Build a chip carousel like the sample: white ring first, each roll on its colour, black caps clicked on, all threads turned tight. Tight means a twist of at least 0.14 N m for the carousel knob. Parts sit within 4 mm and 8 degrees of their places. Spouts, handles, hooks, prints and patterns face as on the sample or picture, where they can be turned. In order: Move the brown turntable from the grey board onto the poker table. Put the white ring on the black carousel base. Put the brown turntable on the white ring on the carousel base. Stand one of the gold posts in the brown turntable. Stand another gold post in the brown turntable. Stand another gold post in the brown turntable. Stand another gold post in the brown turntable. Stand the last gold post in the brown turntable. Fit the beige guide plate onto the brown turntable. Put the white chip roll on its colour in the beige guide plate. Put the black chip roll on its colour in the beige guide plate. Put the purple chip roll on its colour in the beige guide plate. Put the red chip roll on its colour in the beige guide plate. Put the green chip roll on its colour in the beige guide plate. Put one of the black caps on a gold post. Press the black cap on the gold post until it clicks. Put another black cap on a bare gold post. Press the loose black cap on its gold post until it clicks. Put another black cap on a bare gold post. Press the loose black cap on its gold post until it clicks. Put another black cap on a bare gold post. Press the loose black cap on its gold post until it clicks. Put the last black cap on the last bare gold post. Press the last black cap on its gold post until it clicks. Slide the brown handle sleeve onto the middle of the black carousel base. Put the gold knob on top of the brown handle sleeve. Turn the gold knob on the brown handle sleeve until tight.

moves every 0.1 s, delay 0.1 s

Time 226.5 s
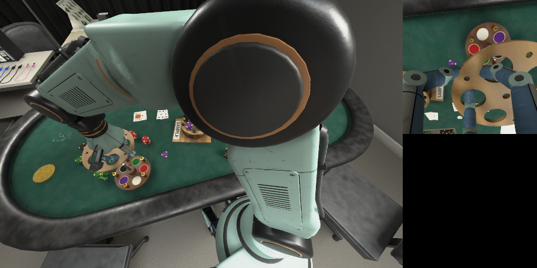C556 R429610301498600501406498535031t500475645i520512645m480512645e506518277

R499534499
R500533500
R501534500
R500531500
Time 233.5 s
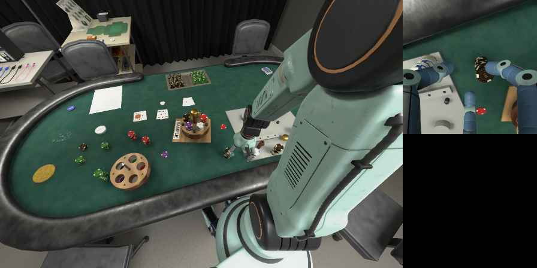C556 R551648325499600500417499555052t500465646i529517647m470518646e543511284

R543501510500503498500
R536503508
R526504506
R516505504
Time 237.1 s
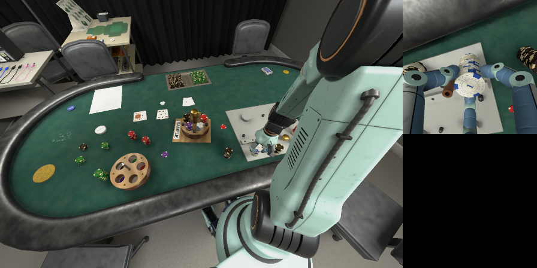C556 R571650329500600500418500558033t500476645i521512646m478513645e549513290

R480475495500505500500
R469479493500510500500
R463487492500514500500
R460493491500517501500
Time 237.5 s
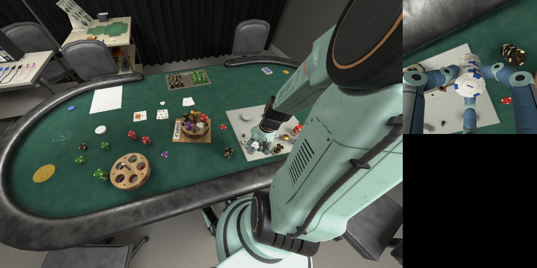C556 R559641327501600500427500568033t500476645i521512646m478513645e543509278

R460497490499518501500
R460499491500518501500
R459499491500518501500
R459499491500518501500
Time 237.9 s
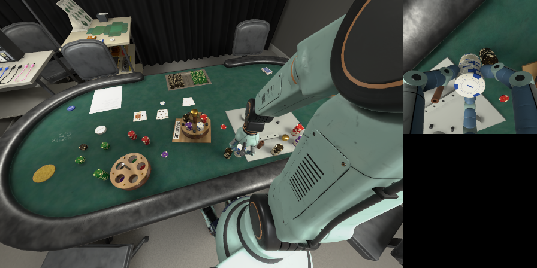C556 R544641323501600500445500583033t500476645i521512646m478513645e541508273

R459499491500518501500
R459500491500518501500
R459500490500519501500
R458499490500519501500
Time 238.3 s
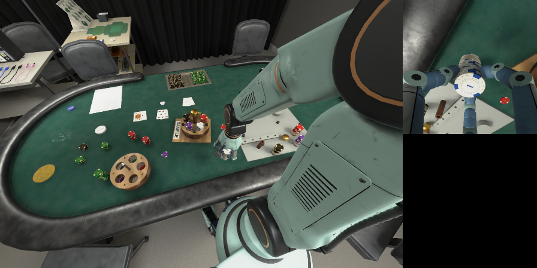C556 R524640319501600500473500596033t500476645i521512645m478513645e539507271

R458499491500518501500
R459500491499518501500
R459500491499519501500
R458500491500519501500i466478474m535479474
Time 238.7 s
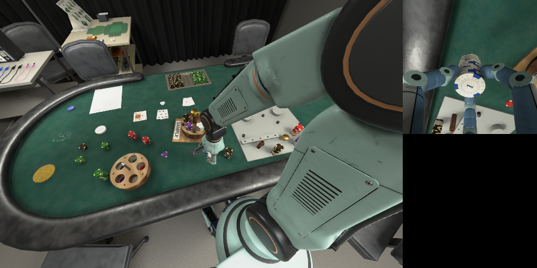C556 R507640315500600500500500600033t500476645i521512645m478513645e536508273

R458499491500518501500
R458499490500518501500
R459500490500519501500
R458500490500519501500
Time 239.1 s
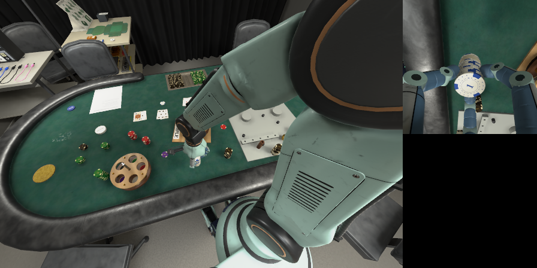C556 R491640311500600500524500597033t500476645i521512646m478513645e532509275

R458500491499518501500
R459500491499518501500
R460499491500518501500
R459499490500519501500
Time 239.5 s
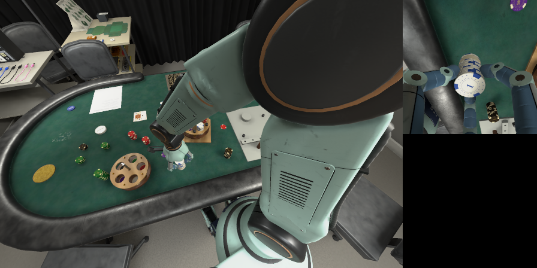C556 R471640307500600500552500585033t500476645i521512646m478513645e521513279

R460499490500518500500
R459500491500518500500
R460500491500518501500
R460499490500519501500
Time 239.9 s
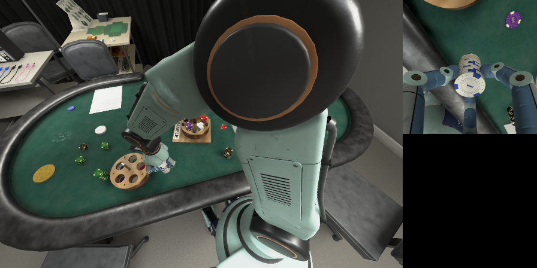C556 R454640303500600500574500568033t500476645i521512646m478513645e511517280

R460499490500518501500
R459499491500518501500
R460499491500518501500
R460500491500518501500
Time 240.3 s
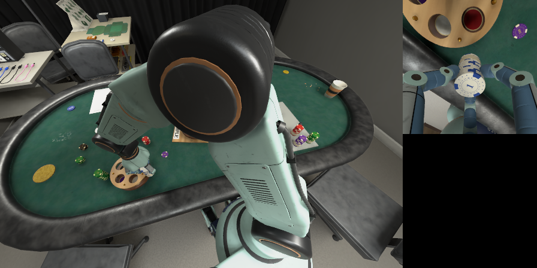C556 R436639299500600500589500545033t500476645i521512646m478513645e501522280

R462501491500516500500
R466502492499513500500
R475503494500507501500
R485504497500502501500
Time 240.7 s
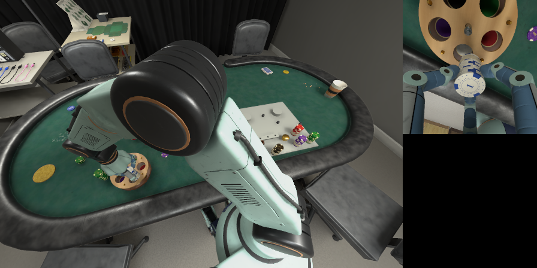C556 R422640296500600500596500528033t500476645i521512646m478513645e491529280

R493502498
hold
hold
hold
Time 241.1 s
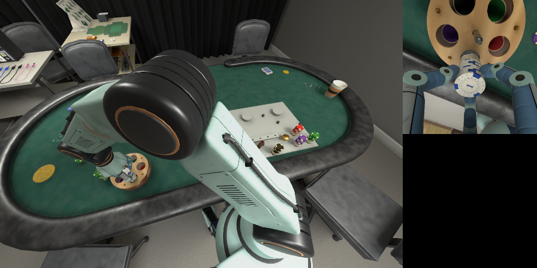C556 R420641295500600500596501528033t500476645i521512646m478513645e490530279

R500506500
R500513500500499500500
R500513500
R500510500
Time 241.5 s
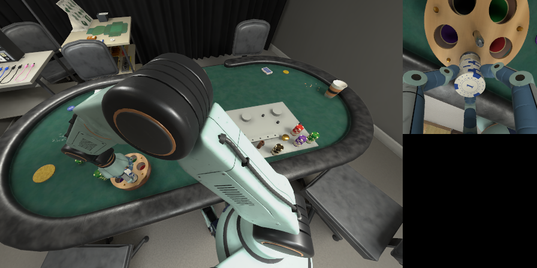C556 R420645295500600500596501529033t500476645i521512646m478513645e489531280

R500509500i465479474m534478475
R500510500
R500513500
R500515500
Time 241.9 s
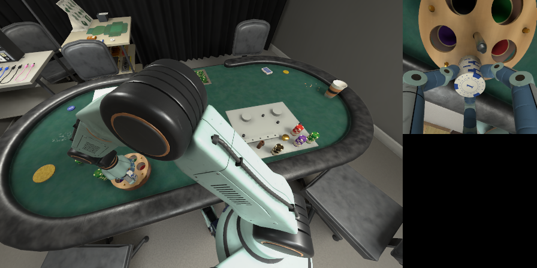C556 R420650295499600500596501529033t500476645i521512646m478513645e486534281

R501515500
R501512500
R500506500
hold
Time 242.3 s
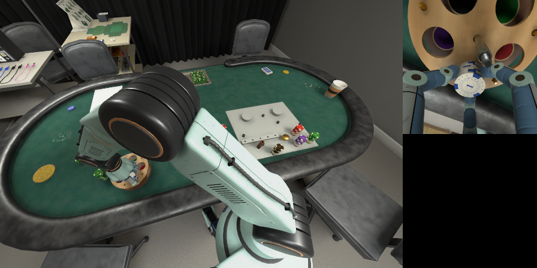C556 R420655295499600500596501529033t500476645i521512645m478513645e484536281

hold
R500501500t500522489i472483482m528482483
Rt500508497i490494496m510493496
Rt500499500i501500500m499500500
Rt500497500i503501500m498502500
R500501500t500496500i504502500m497502500
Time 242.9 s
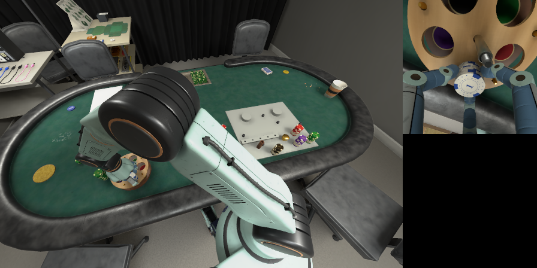C556 R420655295499600500596501529037t500474646i522513646m476513646e484536281

Rt500493500i507504500m495503500
Rt500493501
Rt500496501i504503501
R500498500m498501501
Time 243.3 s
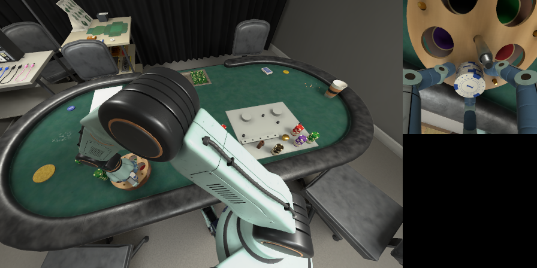C556 R420655295499600500596501529049t500467646i528516646m472516646e484536281

R500488500
R503478500501499500500
R515472503501497500500
R530472507500494500500
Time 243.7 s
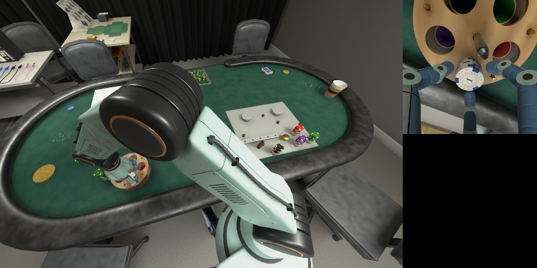C556 R420650295499600500596501529052t500466647i530517647m470517647e486533281

R542481511499489500500
R549492512500484500500
R551499512500482500500
R552501512500482499500
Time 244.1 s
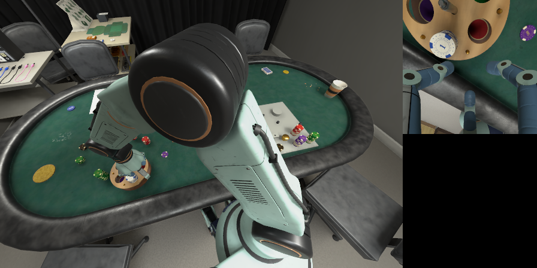C556 R439642300498600500588501547052t500466647i530517647m470517647e503521281

R552501512500482499500
R551501512500482499500
R550501511500482499500
R551502511500481499500
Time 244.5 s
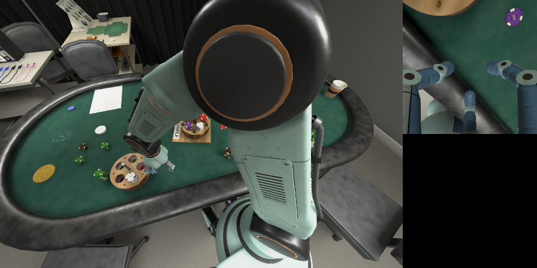C556 R462643305499600500572501569052t500466647i530517647m470517647e516515281

R551502512500481499500
R552502513500481499500
R551501512500482499500
R552501512501482499500
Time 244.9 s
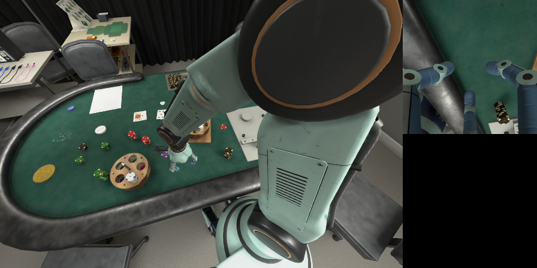C556 R484644310499600500550501586052t500466647i530517647m470517647e527511279

R552502512501482499500
R552502512500481499500
R551501512500481499500
R551501512500482499500
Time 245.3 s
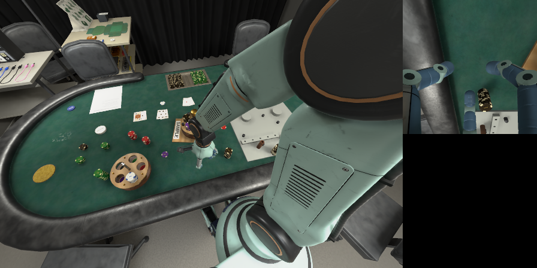C556 R507645314499600500525500597052t500466647i530517647m470517647e535509276

R552502513500482499500
R552502513500481499500
R552502513500481499500
R552502513501481499500
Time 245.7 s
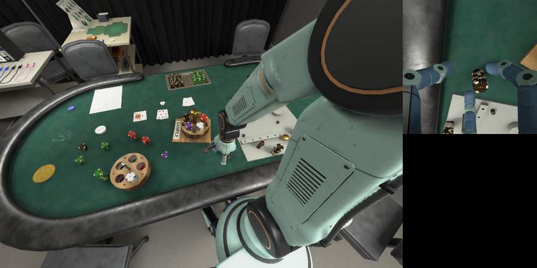C556 R529645319499600500498500600052t500466647i530517647m470517647e539509276

R553502513501481499500
R553502512500482499500
R553502513500482499500
R552502513500482499500
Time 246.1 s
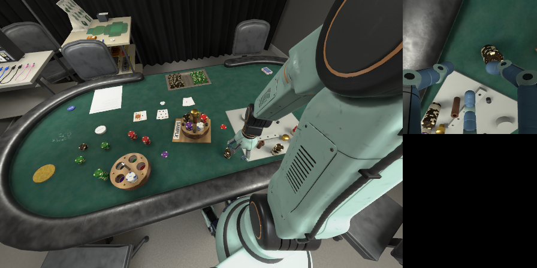C556 R549646324499600500474500596052t500466647i530517647m470517647e542509280

R553502513500481499500
R552502512500481499500
R552502513500481498500
R553502513500482499500
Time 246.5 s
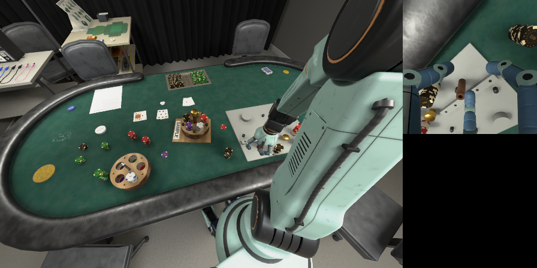C556 R571647328499600500448499586052t500466647i530517647m470517647e549512287

R552503513500482499500
R551503512501482499500
R544504510500485499500
R537504509500489499500
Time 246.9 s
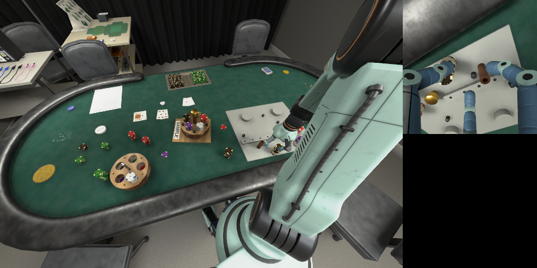C556 R596648334499600500425499567052t500466647i530517647m470517647e562517296

R526505507500494499500
R516506505
R508504502
hold
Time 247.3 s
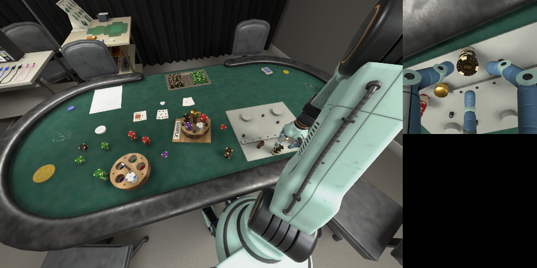C556 R606650336500600500421500561052t500466647i530517647m470517647e567520299

hold
hold
R499510501
R499519501
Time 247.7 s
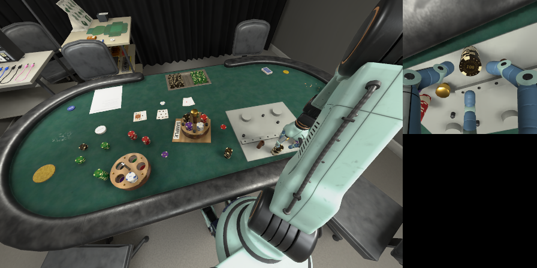C556 R606650336500600500421500561052t500466647i530517647m470517647e567520299

R500523500
R500520500
R500517499
R500515499
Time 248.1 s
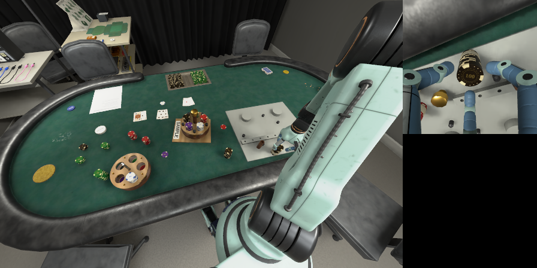C556 R606659336500600500421500561052t500466647i530517647m470517647e571525305

R500509500
hold
hold
Rt500506500i495497500m506497500
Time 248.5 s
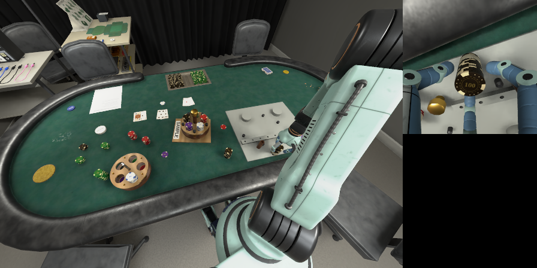C556 R606663336500600500421500561052t500466647i530517647m470517647e572526306

Rt500512500i489494500m511494500
Rt500509500i492495500m508495500
Rt500508497i489493495m511493495
Rt500518491i477486486m523486486
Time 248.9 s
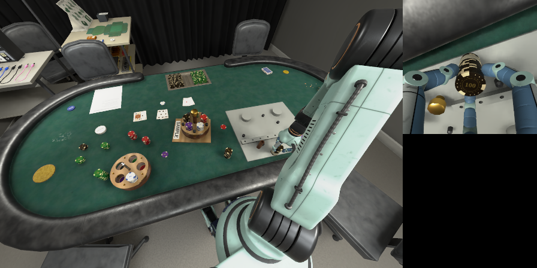C556 R606663336500600500421500561037t500474647i523514647m477513647e572526306

Rt500528484i466480475m534480475
R500498500t500530483i465479474m536480474
R500493500
R500487500
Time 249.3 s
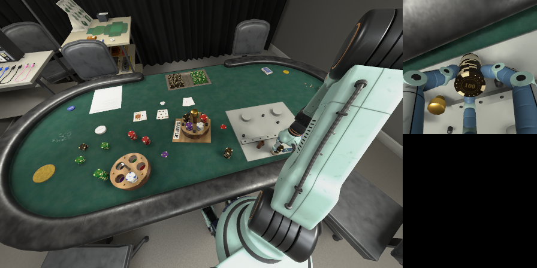C556 R606662336500600500421500561033t500475645i521513645m479512645e572526306

R500481500
R500477500
R500480500
R500485500
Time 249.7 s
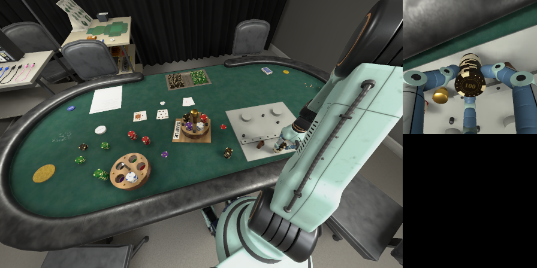C556 R606653336500600500421500561033t500476645i521513645m479512645e569521301

R500491500
hold
hold
hold
R496488500
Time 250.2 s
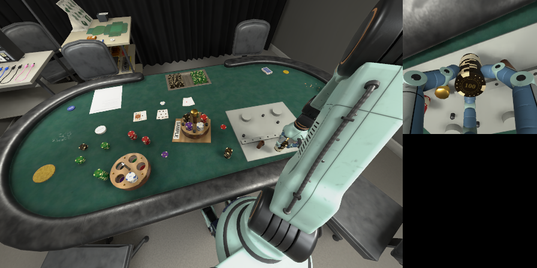C556 R606651336500600500421500561033t500476645i521513645m479512645e568520299

R490477499
R475473497500502500500
R459476495500504500500
R450483494500506500500
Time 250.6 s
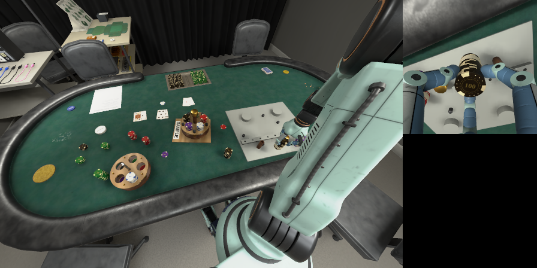C556 R598642335500600500422500562033t500476645i521513645m479512645e558514291

R445489493500507500500
R444493493500507501500
R443494493500507501500
R443494493499508501500
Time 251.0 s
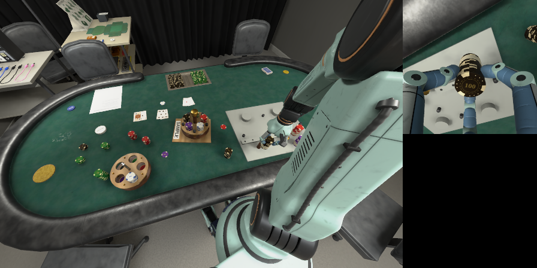C556 R575638332501600500429500570033t500476645i521513645m479512645e546510281

R444494493499508501500
R444494493500507501500i466477474
R443494493500507501500
R444495493500508501500
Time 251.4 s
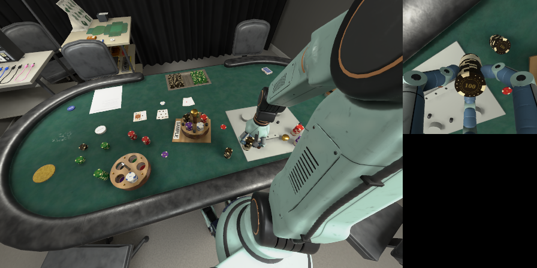C556 R551636329501600500437501577033t500475645i522513645m479512645e541508273

R443495493500508501500
R443494493500508501500
R442494493500507501500
R442494493500507501500
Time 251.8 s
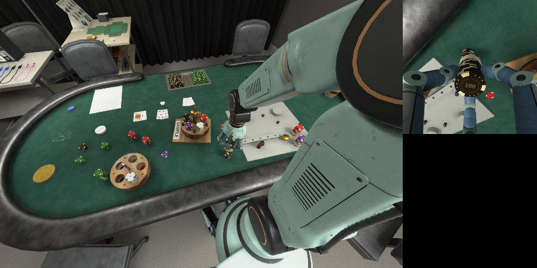C556 R527633326501600500446501584033t500475645i522513645m479512645e539507270

R443495493499508501500
R443495493499508502500
R442495493500507502500
R442494492500507501500
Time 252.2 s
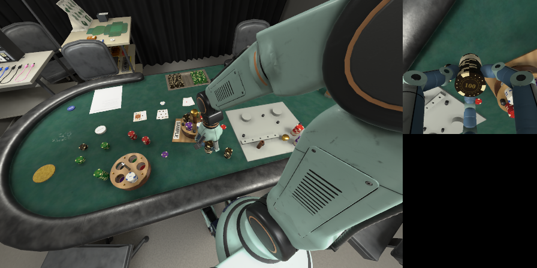C556 R503631323501600499456501590033t500475645i522513645m479512645e536508273

R442495493500508501500
R442495493499508501500
R443495493499507501500
R442495493500507501500
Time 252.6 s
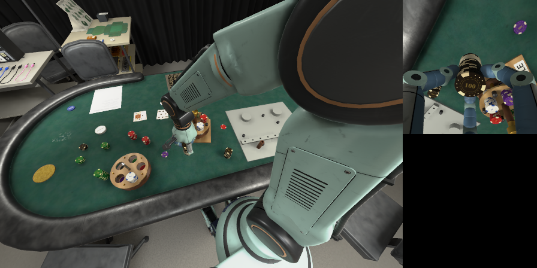C556 R478629320501600499466501594033t500475645i522513645m479512645e526511278

R443495493500508501500
R443495492500508501500
R443495492500507501500
R443495493500507501500
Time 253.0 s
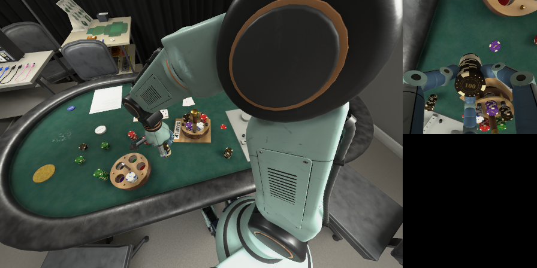C556 R454626317500600499477501597033t500475645i522513645m479512645e514517282

R444495493500507501500
R444495493500508501500
R444495493499508501500
R444495493499507501500
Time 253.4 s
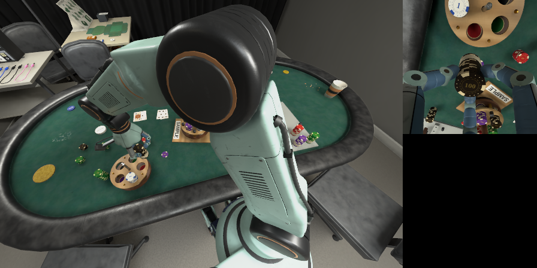C556 R430624315500600499488501599033t500475645i522513645m479512645e499525284

R445496493500507501500
R450501493500506501500
R457508493500505501500
R469517496500503501500
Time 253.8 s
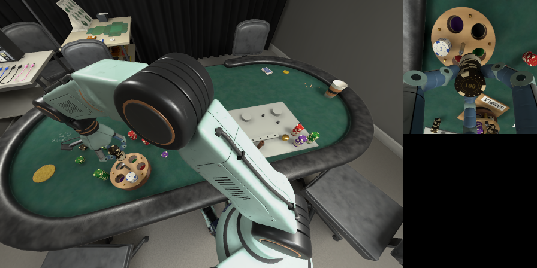C556 R409623312500600498497502600033t500475645i522513645m479512645e487535285

R480524498
R490530499
R497531500
R500525500
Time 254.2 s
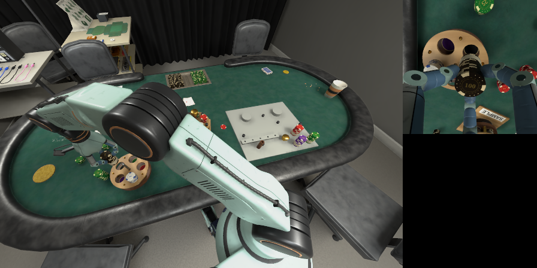C556 R399635311499600498500502600033t500475645i522513645m479512645e477546286

R501517500
R501508500
hold
R501500500
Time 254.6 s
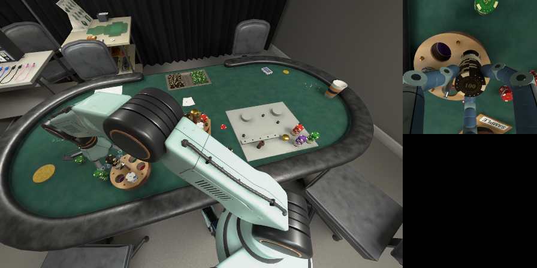C556 R399641311499600498500502600033t500475645i522513645m479512645e476548286

hold
R500500500
R500506500501501500500
R500511500
R500512500500501500500
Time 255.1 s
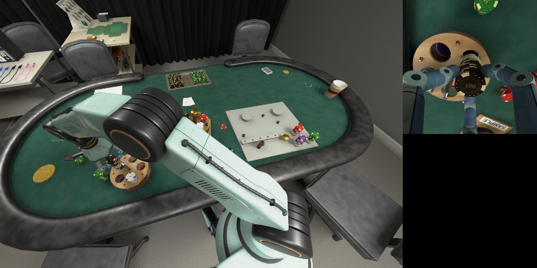C556 R399643311499600499500501600033t500475645i522513645m479512645e476549286

R500510501
R500509500
R500509500
R500512500
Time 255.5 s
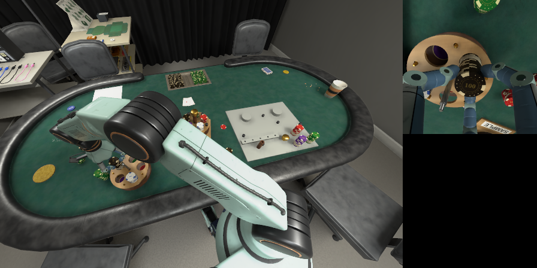C556 R399648311499600499501501600033t500475645i522513645m479512645e475550287

R500515500
R500514500
R500511500i466477474m534479475
R500507500
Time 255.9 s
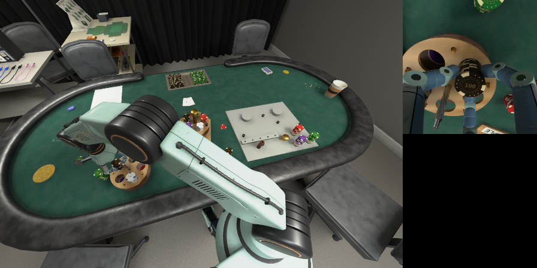C556 R399654311499600499501501600033t500475645i522513645m479512645e473553287

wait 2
Rt500523489i473481483m527484483
Rt500508497i490493496m510494496
Rt500499500i501500500m499500500
Rt500497500i502502500m497501500
Rt500496500i504502500m496502500
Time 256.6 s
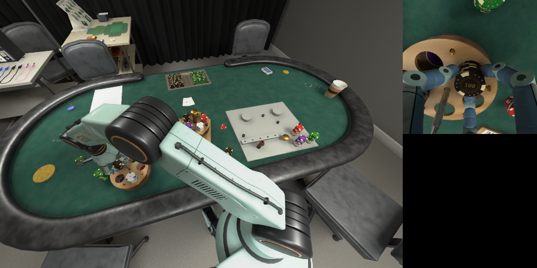C556 R399655311499600499501501600036t500474646i523513646m478512646e473554288

Rt500493500i506503500m493504500
hold
Rt500496501m496503501
R500498500i501501501
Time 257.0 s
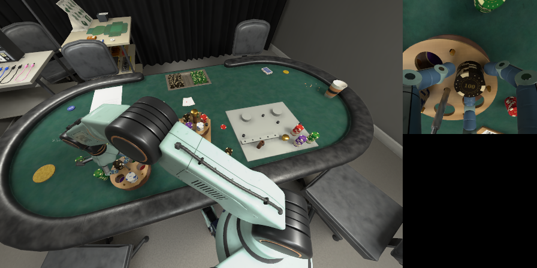C556 R399655311499600499501501600050t500466646i529516646m471516646e473554287

R500489500
R501476500
R503463500
R507455501
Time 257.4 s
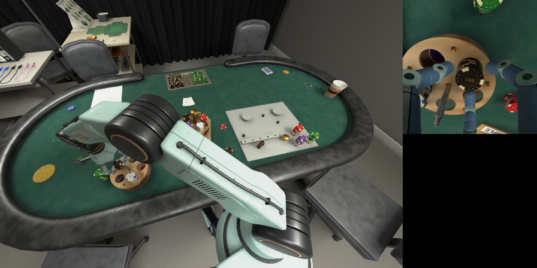C556 R400648311499600499501501600052t500466647i529517647m470517647e476549287

R523463504
R540476507
R550487509
R554497510
